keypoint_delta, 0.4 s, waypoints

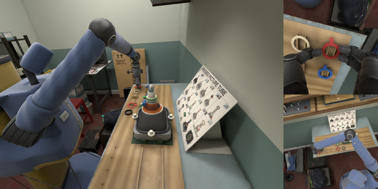R -72 499 1080, -1 100 0, -4 0 100, 45, tips 0 -35 159, 15 32 160, -15 32 160. Base. Camera 522, -4 48 88, 100 8 0

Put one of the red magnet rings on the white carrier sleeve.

R501462493499501514500501485t500506498i500495498m500495498 B500500500
